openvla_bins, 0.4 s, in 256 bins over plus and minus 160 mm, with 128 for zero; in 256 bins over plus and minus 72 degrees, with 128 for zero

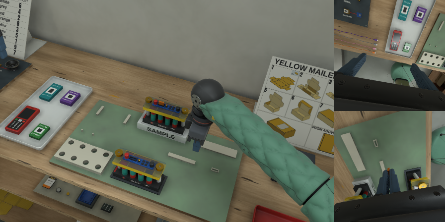R 92 109 974, -7 72 69, -35 63 -69, 4. L -556 -191 981, -7 72 69, 94 27 -19, 110. Camera 1689, 7 -72 -69

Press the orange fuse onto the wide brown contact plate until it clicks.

55 127 114 128 128 128 0 128 128 128 128 128 128 255
